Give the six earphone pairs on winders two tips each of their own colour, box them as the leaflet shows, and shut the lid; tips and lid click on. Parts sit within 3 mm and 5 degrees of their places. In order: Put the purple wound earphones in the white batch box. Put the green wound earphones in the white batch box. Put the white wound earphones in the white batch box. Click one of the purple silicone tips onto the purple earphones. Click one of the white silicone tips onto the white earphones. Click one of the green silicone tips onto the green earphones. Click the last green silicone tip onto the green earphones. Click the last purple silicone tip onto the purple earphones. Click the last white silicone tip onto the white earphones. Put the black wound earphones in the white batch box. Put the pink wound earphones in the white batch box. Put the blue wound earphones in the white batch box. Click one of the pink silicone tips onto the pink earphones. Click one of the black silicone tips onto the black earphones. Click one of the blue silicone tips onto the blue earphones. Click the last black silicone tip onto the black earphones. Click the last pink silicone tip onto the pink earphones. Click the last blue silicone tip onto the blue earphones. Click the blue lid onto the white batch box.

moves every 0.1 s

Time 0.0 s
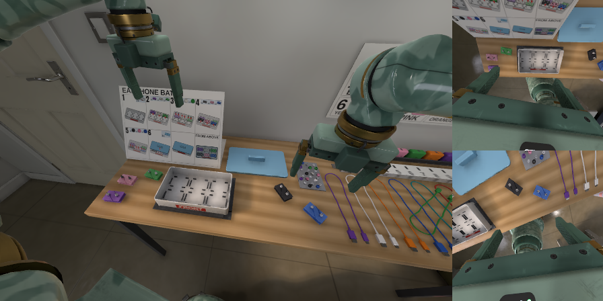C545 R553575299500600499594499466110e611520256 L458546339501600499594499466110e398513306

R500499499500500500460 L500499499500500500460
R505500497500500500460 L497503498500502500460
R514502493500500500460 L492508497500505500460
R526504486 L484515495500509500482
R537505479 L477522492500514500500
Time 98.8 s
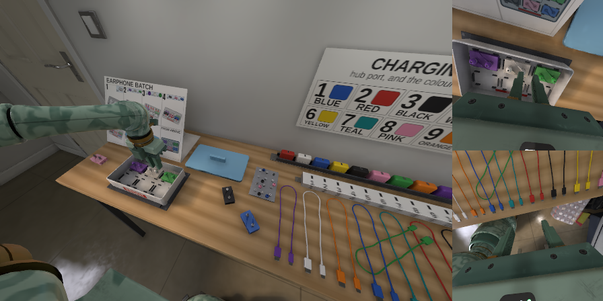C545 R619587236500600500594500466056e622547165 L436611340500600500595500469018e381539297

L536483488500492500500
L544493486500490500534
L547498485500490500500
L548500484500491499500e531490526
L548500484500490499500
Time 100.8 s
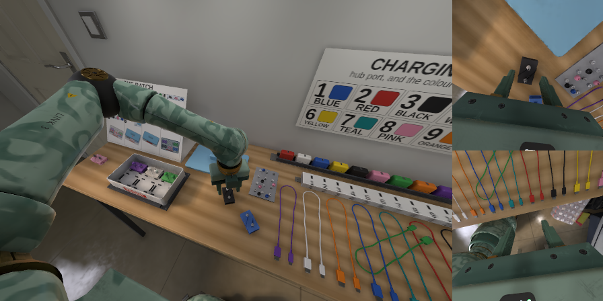C545 R619587237500600500594500466056e622547165 L501619319500600500598500519052e436535325

L499512500
L500511499
L500509499
L500508500
L500507500
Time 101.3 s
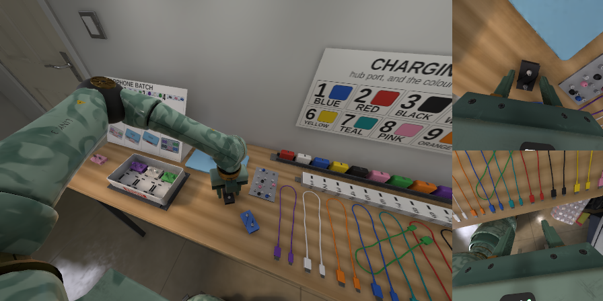C545 R619587237500600500594500466056e622547165 L501625319500600500598500519052e437539326

L500504500
hold
hold
L499500499500500500475
hold
hold
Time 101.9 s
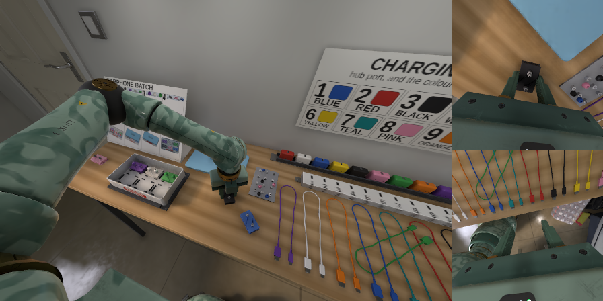C545 R619587237500600500594500466056e622547165 L501625319500600500598500519035e437540326

L500499500
L500498500
L500490500
L499480500
L494469501500496500500
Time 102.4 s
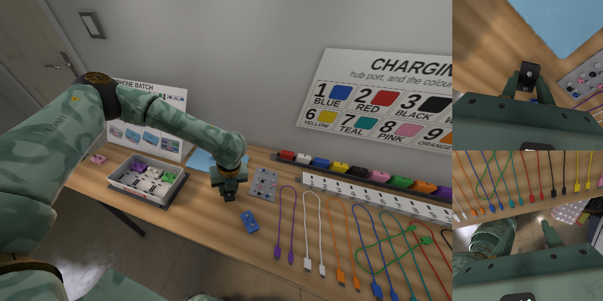C545 R619587237500600500594500466056e622547165 L501619319500600500598500520035e436537325

L486462502500492500500
L471470504500489500500
L456482507500486501500
L449492508500485501500
L448498508500485501500
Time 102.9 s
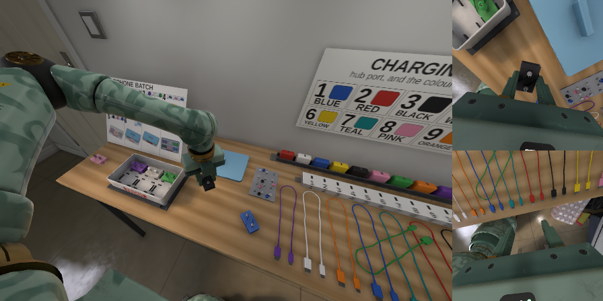C545 R619587237500600500594500466056e622547165 L481608323501600500590499543035e416528320

L448500508500485501500
L448500509500485501500
L448500508499485501500
L447500508500485501500
L448500508500485501500
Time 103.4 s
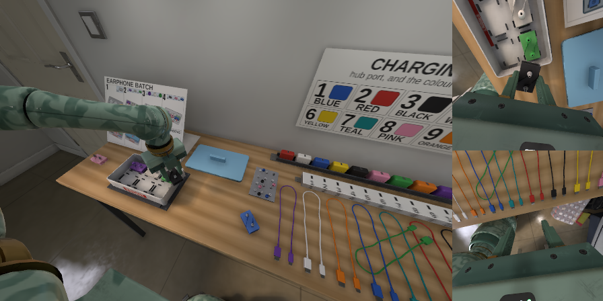C545 R619587237500600500594500466056e622547165 L453608327501600500575499566035e390532305

L449500508500485501500e463517464
L447500509500484501500
L447500509500484501500
L448500508500485501500
L448501508500485501500
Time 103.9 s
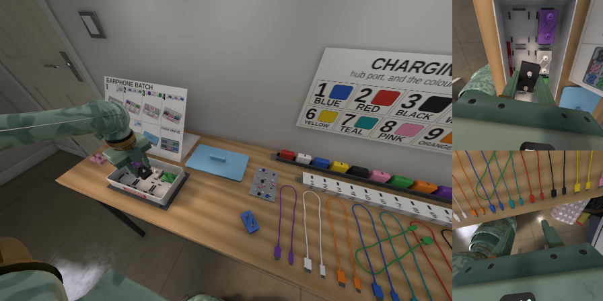C545 R619587236500600500594500466056e622547165 L425607332501600500552500585035e373541285

L449501508500485501500
L451502507500486501500
L463505505500490501500
L475506504500493501500
L488504502500496501500
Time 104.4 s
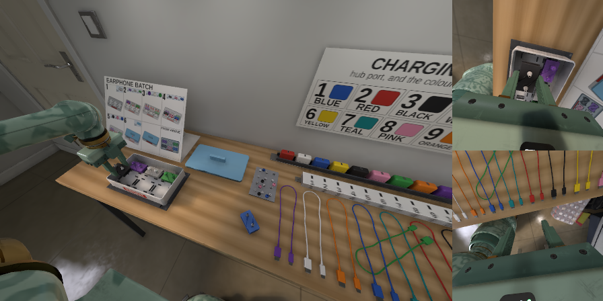C545 R619587236500600500594500466056e622547165 L405610335500600500535500594035e368545274

L496501500
hold
hold
L501508500
L502516500
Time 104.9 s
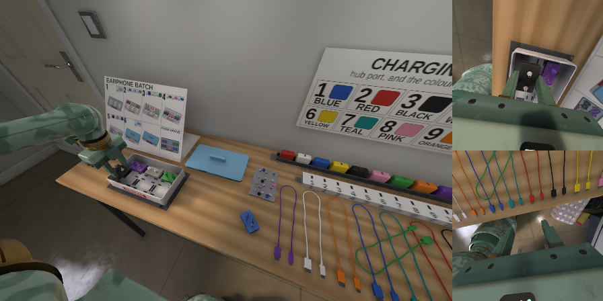C545 R619587236500600500594500466056e622547165 L405612335500600500534500594035e368545274

L501519500
L501519499
L500516499
L500511500
L500508500
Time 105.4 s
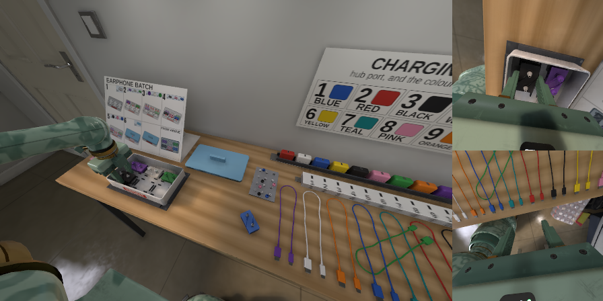C545 R619587236500600500594500466056e622547165 L405621335500600500534500594035e369545277

L500506500
L500504499
L500503499
hold
hold
hold
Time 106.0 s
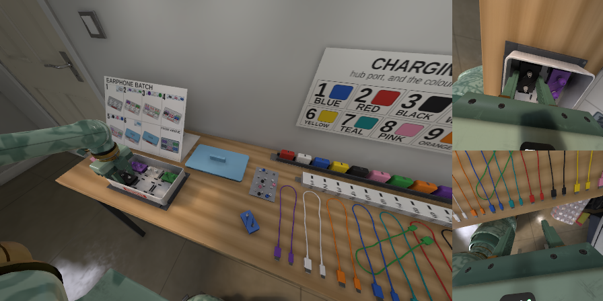C545 R619587236500600500594500466056e622547165 L405623335500600500534500594035e369545277

L500500500500500500510
L500500500500500500505
hold
hold
L500494500
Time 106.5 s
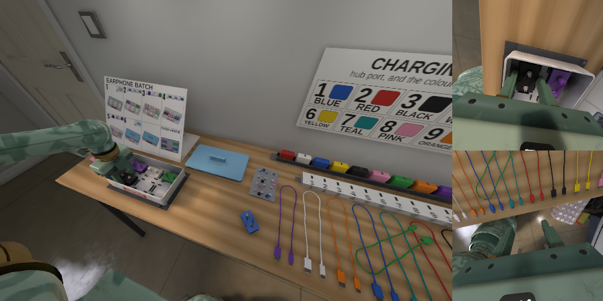C545 R619587236500600500594500466056e622547165 L405623335500600500534500594040e369545277

L500485500
L496475501
L490465505
L479468513500501500500
L466481521
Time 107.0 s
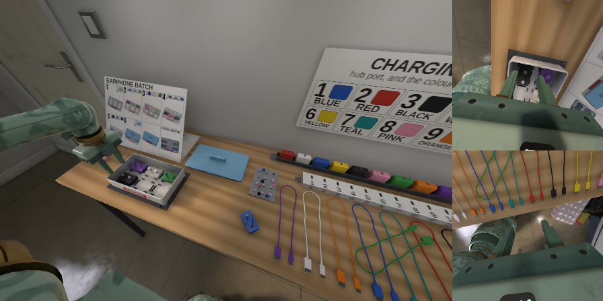C545 R619587236500600500594500466056e622547165 L398608339500600500535500594040e368545274

L458493526500502500512
L454498527500502500500
L454499527500502501500
L454500528500502501500
L455503528500502501500
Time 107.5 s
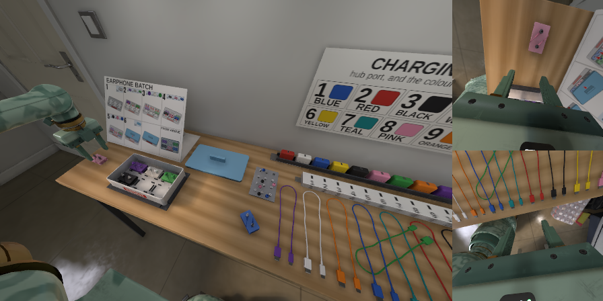C545 R619587236500600500594500466056e622547165 L373608354501600499538500592052e371542282

L456509526501502501500
L465514521501502501500
L479517513
L490514506
L496507502
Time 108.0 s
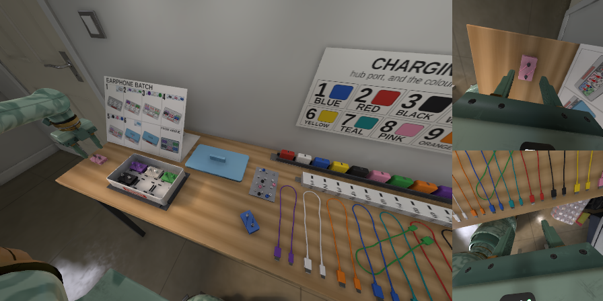C545 R619587236500600500594500466056e622547165 L361615362500600500540500591052e379543294

hold
hold
hold
hold
L499506499500499500500
L499513499500498500500
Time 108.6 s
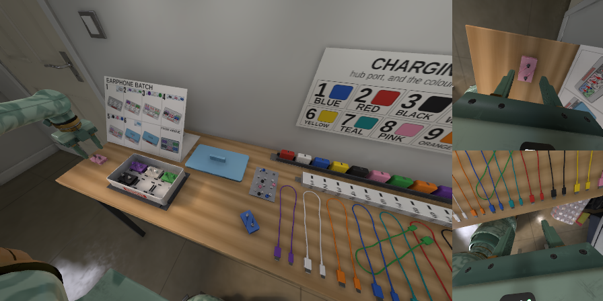C545 R619587236500600500594500466056e622547165 L360616362500600500540500592052e379543295

L500514499
L500512499
L500511500
L500510500e504500505
L500509499
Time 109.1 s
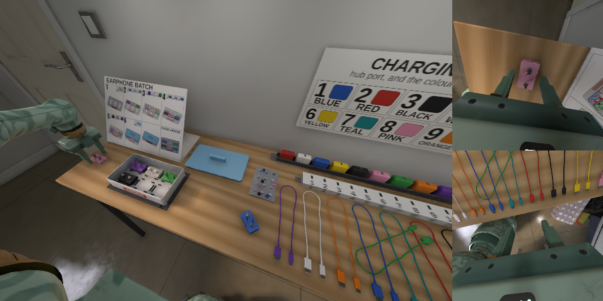C545 R619587236500600500594500466056e622547165 L360623362500600500539500592052e381545297

L500507500
hold
hold
hold
L500499499500500500475
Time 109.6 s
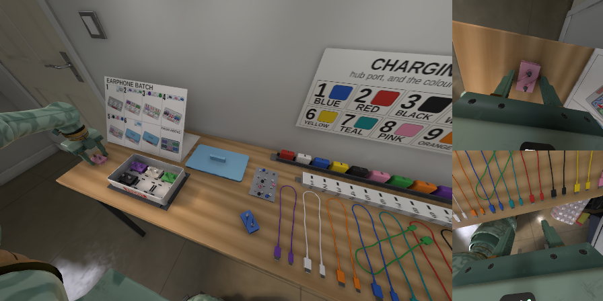C545 R619587237500600500594500466056e622547165 L360625362500600500539500592052e382546298

hold
hold
hold
L499498500
L499490500
L500481500500501500500
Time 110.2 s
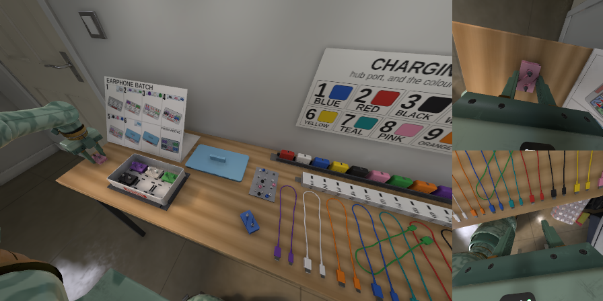C545 R619587237500600500594500466056e622547165 L360623362500600500539500592035e381545297

L501476499500505500500
L502475499500510500500
L503479498500514500500
L506485496499517500500
L509488494499518500500
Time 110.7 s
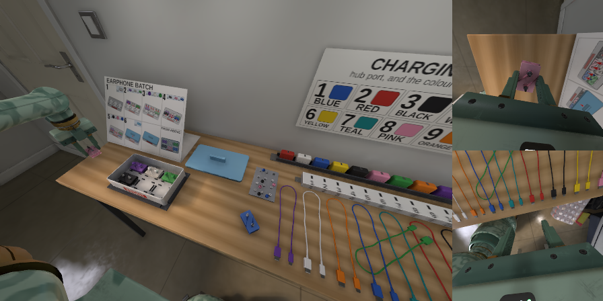C545 R619587237500600500594500466056e622547165 L362612361500600500557500582035e377542292

L511490494500518500500
L511493493500518500500
L512494493499518500500
L513496493499518499500
L514497493500518499500
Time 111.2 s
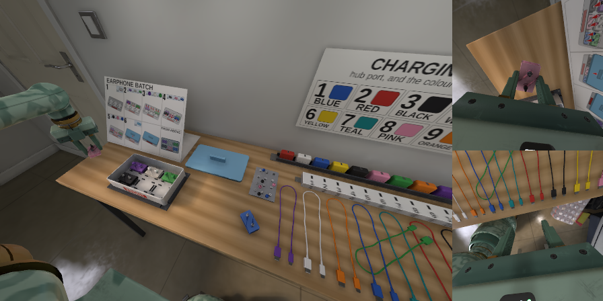C545 R619587237500600500594500466056e622547165 L369608358500600500582500557035e374542287

L514498492500518500500
L513498492500518500500
L514499493500518500500
L513499492499517500500
L513499492499517500500
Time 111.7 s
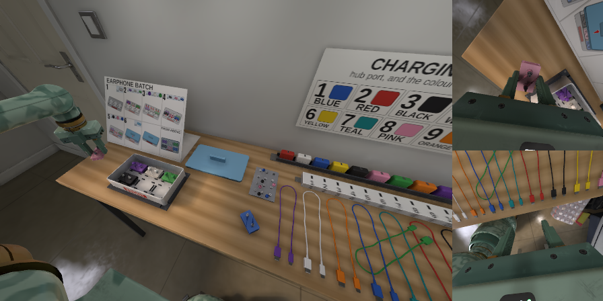C545 R619587237500600500594500466056e622547165 L376608354499600500597501526035e371542283

L514500492500518499500
L514500492500518499500
L513500493499518500500
L513500493499518500500
L514499492500518500500
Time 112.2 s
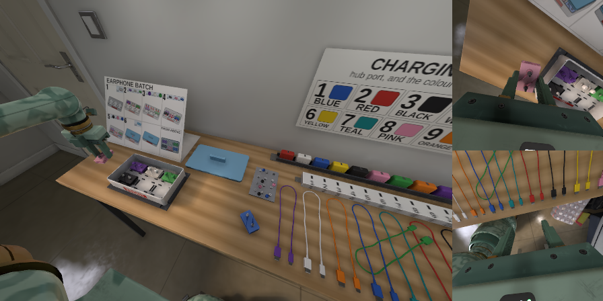C545 R619587237500600500594500466056e622547165 L384608350500600500600500491035e370543280

L514499492500518500500
L514499493500517500500
L514500493500518499500
L513500492500518499500
L513500492499517500500
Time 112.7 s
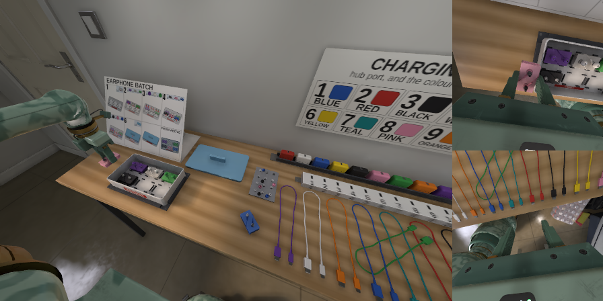C545 R619587237500600500594500466056e622547165 L392608345500600501590500457035e369543277

L513500492499518500500
L514499493500518500500
L514499493500518500500
L513499492500518500500e500503499
L513500492500518500500e500503498
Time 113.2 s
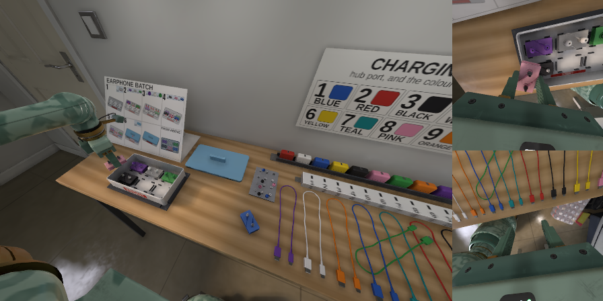C545 R619587236500600500594500466056e622547165 L399607341500600500570500428035e369543277

L514500493500518500500e501502499
L514499493499517500500
L514499492499518500500
L514500492500518499500
L513500492500518499500
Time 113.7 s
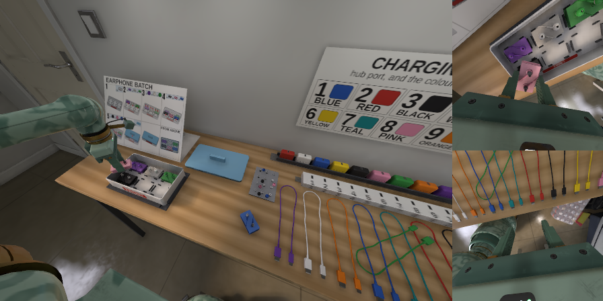C545 R619587236500600500594500466056e622547165 L407607337500600500541500409035e369543277

L513500492500518500500
L514500493500518500500
L514500493500518500500
L513500492500517500500
L513500492499518500500
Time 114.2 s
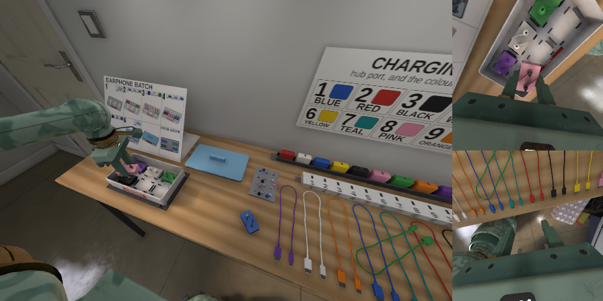C545 R619587236500600500594500466056e622547165 L414607333500600500507500400035e369543278

L514500492499518500500
L514501493500518500500
L513502493500517500500
L512502493500516499500
L509503495500513499500
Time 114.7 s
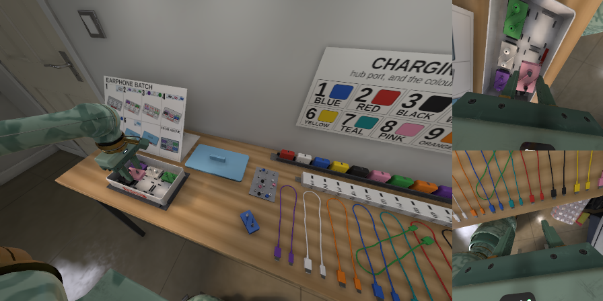C545 R619587236500600500594500466056e622547165 L422608329500600500474500404035e370543280

L505503497500509500500
L502502498
hold
hold
L499508500
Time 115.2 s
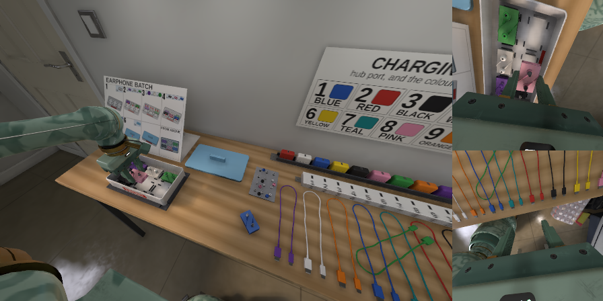C545 R619587236500600500594500466056e622547165 L423609328500600500466500406035e371543281

L499516500
L500519500
L500518500
L500516500
L500512500
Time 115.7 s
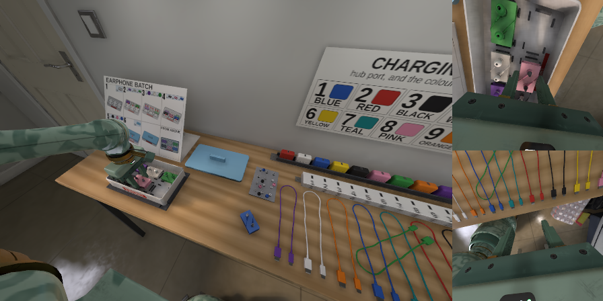C545 R619587236500600500594500466056e622547165 L423619328500600500466500406035e372544283

L500508499
L500505499
L500504500
L500503500
hold
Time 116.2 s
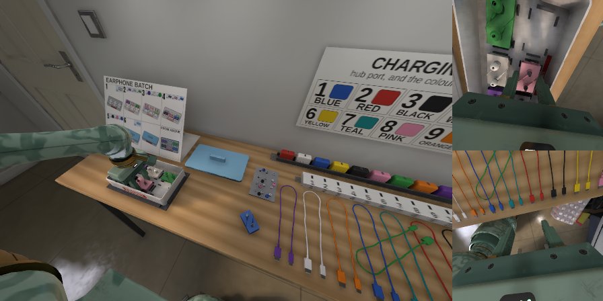C545 R619587236500600500594500466056e622547165 L423622328500600500466500406035e372544283

hold
hold
L499500500500501500510
L499500500500501500505
hold
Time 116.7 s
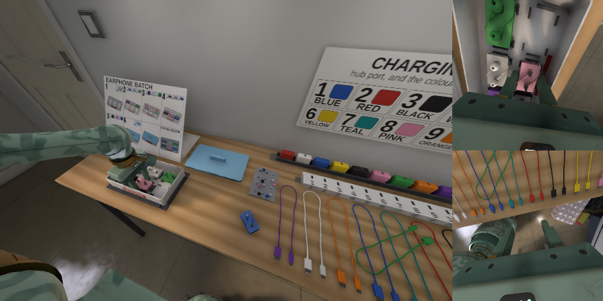C545 R619587236500600500594500466056e622547165 L423622328500600500465500406040e372544283

hold
L500494500
L500485500
L505475498500501500500
L512466496500503500500
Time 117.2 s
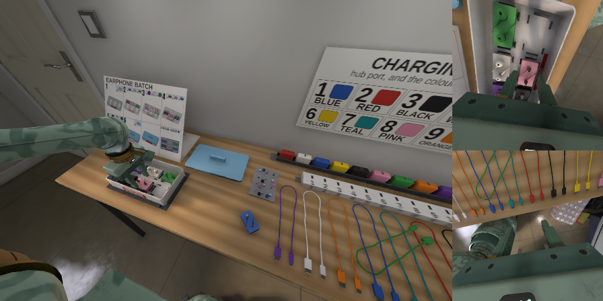C545 R619587236500600500594500466056e622547165 L424614328500600500464500407040e371543282

L524469493500506500500
L539481488500510500500
L549493486500512500512
L553498486499512500500e527495540
L554499487499512500500e533492543
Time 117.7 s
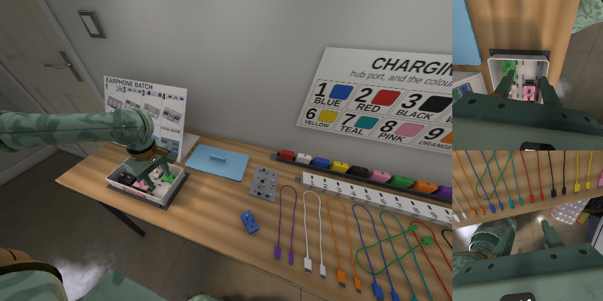C545 R619587236500600500594500466056e622547165 L448607321499600500447500415052e380542295

L552500487500512499500
L552500487500512499500
L553500486500512499500
L553500486500512499500
L553499486499512499500
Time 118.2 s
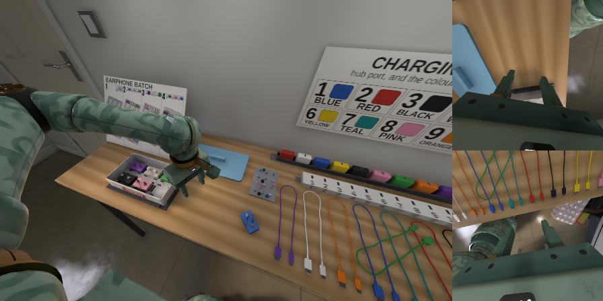C545 R619586236500600500594500466056e622547165 L477607314499600500428500430052e404539316

L552499484499512500500
L552500482500512499500
L551500480500512499500
L550500479500512499500
L548503477500512499500
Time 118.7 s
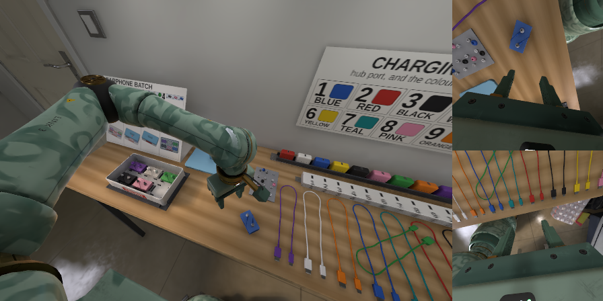C545 R619586236500600500594500466056e622547165 L505607304499600500414499448052e435538325

L545508475500512499500
L536513479500510499500
L521516487500507499500
L509514494500504499500
L503507498
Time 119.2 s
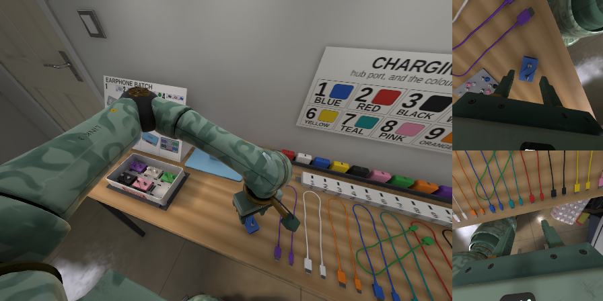C545 R619586236500600500594500466056e622547165 L518614296499600500408499461052e455544325

hold
hold
hold
hold
L498506500
L497513500500499499500
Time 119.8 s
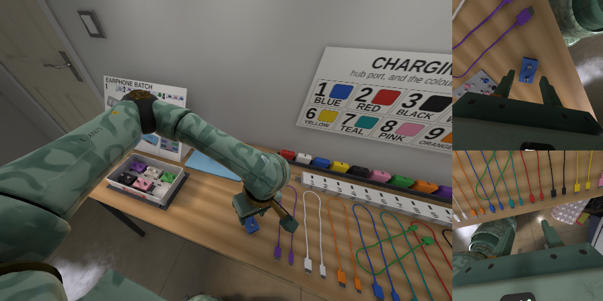C545 R619587236500600500594500466056e622547165 L518616296500600500408500461052e454545325

L498514500
L499512499500500500500
L500510499
L500510500
L499509500
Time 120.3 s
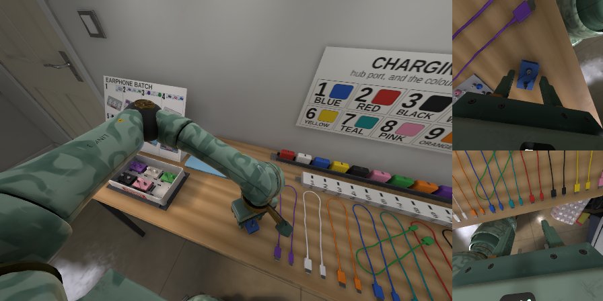C545 R619587236500600500594500466056e622547165 L517623296500600500408500460052e454550324

L499507500
L500504500
hold
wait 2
L500499499500500500475
hold
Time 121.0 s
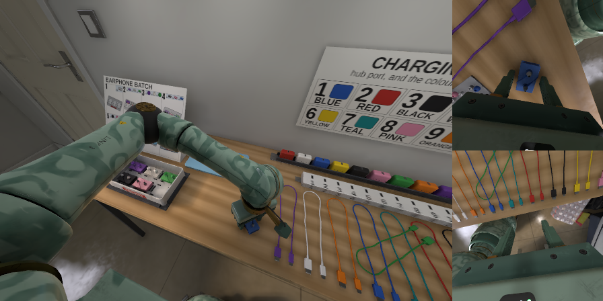C545 R619587236500600500594500466056e622547165 L517625296500600500408500460052e454552324

hold
hold
L499494500
L499485500
L496473501500498500500
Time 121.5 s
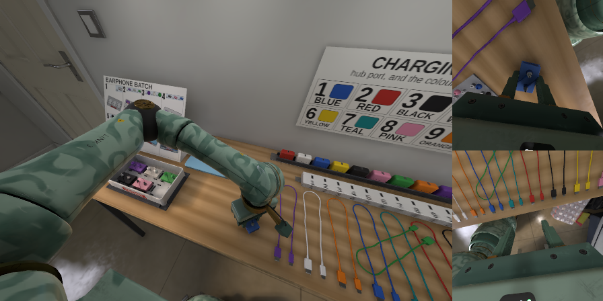C545 R619586236500600500594500466056e622547165 L517621296500600500408500460035e454550324

L489462504500493500500
L476464509500489500500
L461477516499487501500
L452489521499485501500
L449496523500485501500
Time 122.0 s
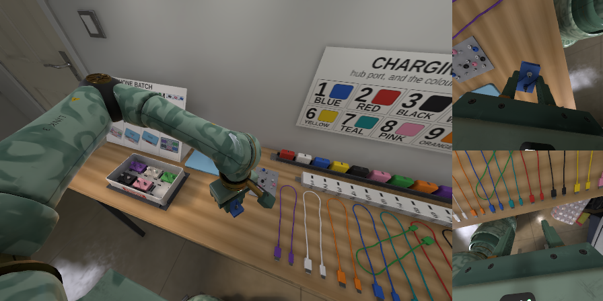C545 R619587236500600500594500466056e622547165 L502607302501600500418500442035e435537325

L449499523500485501500
L450500523500485501500
L449501523500485501500
L448501521500485501500
L447500519500485501500
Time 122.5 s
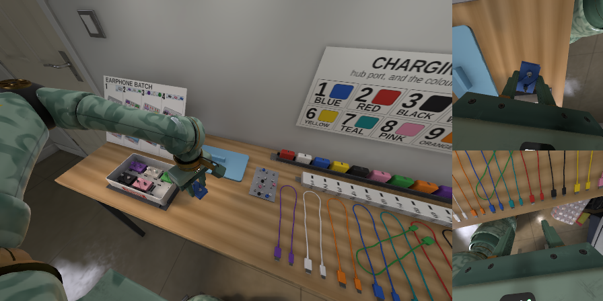C545 R619587236500600500594500466056e622547165 L474607315500600500438500422035e403538316

L446500517500485501500
L446501514500485501500
L446502510500485501500
L453503506501487501500
L466505502501490501500
